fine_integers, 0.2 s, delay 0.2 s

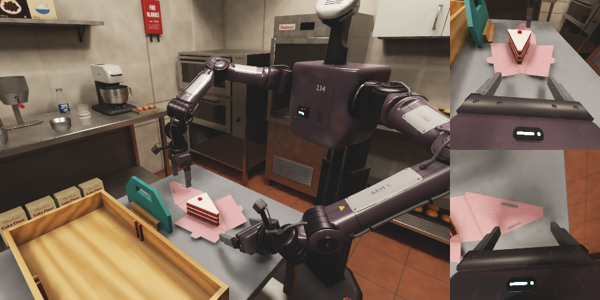R 565 -225 29, -1 2 -100, 14 -99 -3, 108. L 512 146 35, 13 -88 -45, -99 -15 1, 100. Base. Camera 800 640 540, -41 -82 -41, -89 45 -1
56488,-22515,2916,-31085,-2244,108,10809,51197,14574,3464,16803,-14323,10296,9964,0,0,0

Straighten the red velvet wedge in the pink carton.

56171,-22049,6119,-31201,-1991,32,6909,52906,9999,7140,20760,-16834,6650,6964,-2,4,-2
